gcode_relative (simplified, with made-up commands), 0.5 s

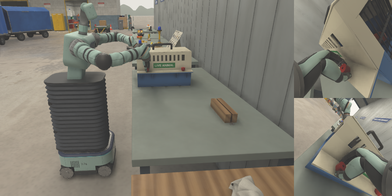R 531 -167 145, 6 21 -97, 26 94 22, 23, tips 12 21 104, 18 56 105, 4 56 105. L 531 168 145, 20 -10 -97, -87 45 -22, 22, tips 13 -21 104, 18 -56 105, 3 -57 105. Base. Camera 460 -1630 507, 4 93 -37, 100 -5 -2

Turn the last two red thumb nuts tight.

T1 G91 G1 X-0.8 Y1.9 Z-0.4 A0.0 B0.2 C-42.9 S7.1
T1 M100 (thumb) 0.4 5.9 -2.1
T1 M100 (index) -0.7 -4.8 -2.1
T1 M100 (middle) -0.4 -2.8 -1.1
T2 G91 G1 X2.3 Y1.8 Z-0.2 A0.0 B-0.2 C-42.5 S7.1
T2 M100 (thumb) -0.4 -7.4 -2.3
T2 M100 (index) -0.7 4.9 -2.2
T2 M100 (middle) 0.7 2.5 -1.0
